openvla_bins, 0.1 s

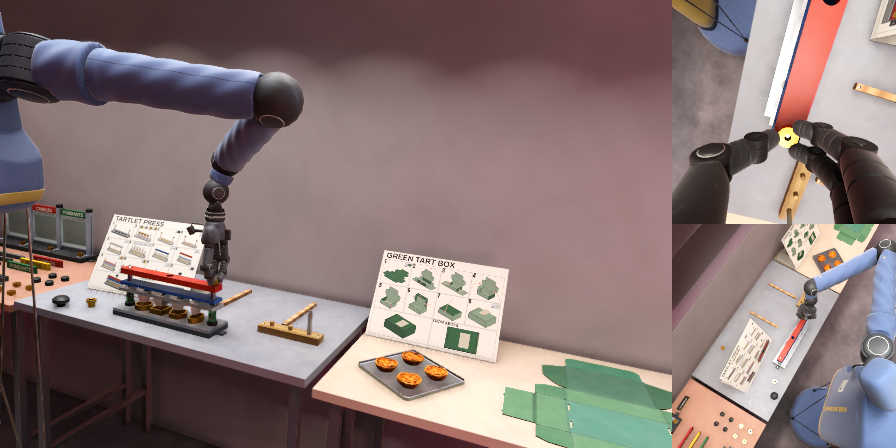R -375 163 1488, -7 98 17, 16 -16 97, 12, tips 0 -17 175, 15 19 178, -15 17 177. Base. Camera 1419, 7 -98 -17

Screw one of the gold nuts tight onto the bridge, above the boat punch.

127 128 128 127 138 130 0 128 127 129 128 128 128 128 127 128 128 128 128
